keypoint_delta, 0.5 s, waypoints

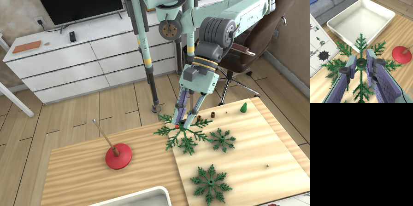R 16 430 300, -42 71 -56, -80 1 61, 18. Camera 718, -11 75 65, 99 15 0

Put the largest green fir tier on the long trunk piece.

R333447493423500572468499563
